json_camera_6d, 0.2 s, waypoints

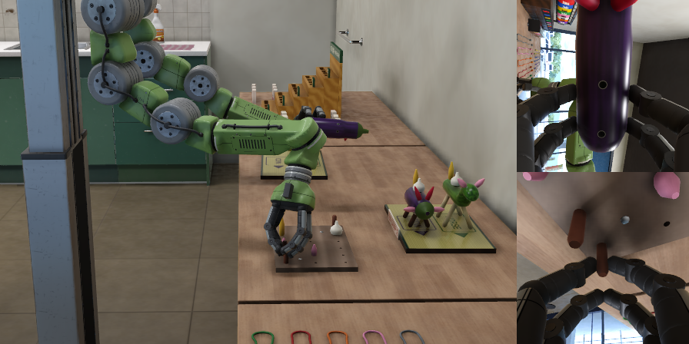R 55 166 1594, -19 96 -21, 92 11 -37, 7, tips 18 -11 147, 18 11 147, -18 7 146, -18 -6 146. L 146 -116 1923, 17 -4 -98, 7 -100 5, 43, tips 19 29 146, 18 -30 146, -18 -30 146, -18 29 147. Base. Camera 646, 0 -96 -27
{"right": {"position": [0.055, 0.166, 1.594], "rotation": [0.336, 0.262, 0.905, 0.922, 0.106, -0.373], "gripper": 0.007, "thumb": [0.018, -0.011, 0.147], "index": [0.018, 0.011, 0.147], "middle": [-0.018, 0.007, 0.146], "ring": [-0.018, -0.006, 0.146]}, "left": {"position": [0.146, -0.116, 1.923], "rotation": [0.982, 0.080, 0.168, 0.072, -0.996, 0.054], "gripper": 0.043, "thumb": [0.019, 0.029, 0.146], "index": [0.018, -0.030, 0.146], "middle": [-0.018, -0.030, 0.146], "ring": [-0.018, 0.029, 0.147]}, "base": [0.000, 0.000, 0.000]}

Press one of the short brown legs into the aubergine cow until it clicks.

{"right": {"position": [0.055, 0.155, 1.592], "rotation": [0.337, 0.262, 0.904, 0.922, 0.106, -0.374], "gripper": 0.000, "thumb": [0.018, 0.002, 0.141], "index": [0.018, -0.009, 0.138], "middle": [-0.018, -0.008, 0.138], "ring": [-0.018, 0.010, 0.138]}, "left": {"position": [0.146, -0.117, 1.923], "rotation": [0.982, 0.077, 0.170, 0.069, -0.996, 0.052], "gripper": 0.028, "thumb": [0.019, 0.003, 0.136], "index": [0.016, 0.005, 0.132], "middle": [-0.020, 0.004, 0.134], "ring": [-0.020, -0.004, 0.135]}, "base": [0.000, 0.000, 0.000]}
